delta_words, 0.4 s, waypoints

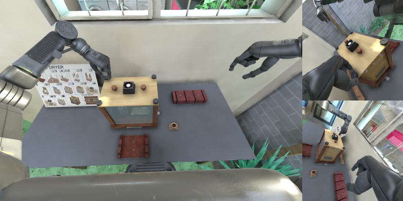R 329 268 318, -18 98 12, -81 -22 55, 25, tips 14 19 124, 15 74 125, 6 43 74, -10 40 66, -21 39 60. L -240 395 429, 0 100 0, -97 0 23, 9, tips 16 -31 124, 15 -65 125, 6 -45 62, -10 -43 56, -22 -42 51. Base. Head -2 54. Camera 669, 0 82 57, 100 0 0

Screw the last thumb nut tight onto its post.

R right 0 tipaway 0 close 1t500499500i500500500m500500500r500500499l499500500 L near 1 cw 12 close 9t502479493i503520493m500500500r500501500l501501500 B500500500 E500500
